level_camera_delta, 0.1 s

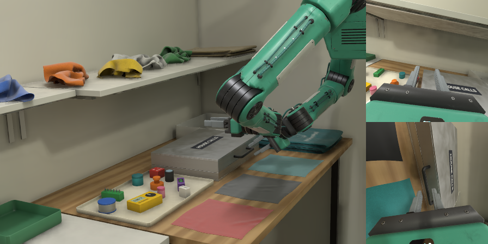R 244 514 1837, -71 58 39, -51 -81 28, 26. L 79 376 1701, -88 3 47, 47 0 88, 40. Base. Camera 585, -1 21 98, 100 4 0

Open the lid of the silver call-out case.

R487509507500499500500 L500500500
